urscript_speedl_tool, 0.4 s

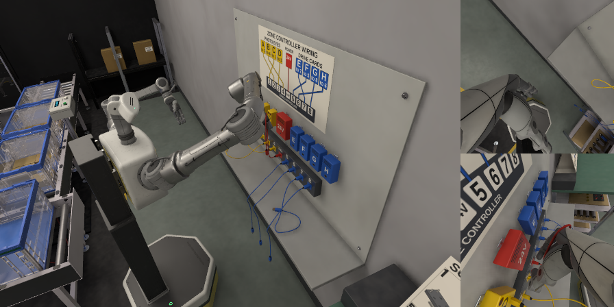R 114 721 1176, 38 74 55, 35 44 -83, 11, tips 17 32 122, 18 71 124, 6 46 80, -10 43 69. L -402 865 1564, 33 38 -86, -14 -88 -44, 104, tips 9 10 133, 25 -112 135, 6 -113 135, -11 -113 131. Base. Camera 1856, -6 60 80, 100 10 0

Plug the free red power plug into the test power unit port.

speedl(in_tool([0.003, 0.002, 0.005, 0.00, -0.01, 0.00]), a=5) # right
rq_move(229) # right
set_thumb([0.000, 0.000, 0.000]) # right
set_index([0.000, 0.000, 0.000]) # right
set_middle([0.000, 0.000, 0.000]) # right
set_ring([0.000, 0.002, 0.005]) # right
speedl(in_tool([0.005, -0.003, 0.001, 0.00, 0.00, 0.00]), a=5) # left
rq_move(0) # left
set_thumb([0.000, 0.000, 0.000]) # left
set_index([0.000, 0.000, 0.000]) # left
set_middle([0.000, 0.000, 0.000]) # left
set_ring([0.000, 0.000, 0.000]) # left
set_base([0.001, 0.000, -0.001])
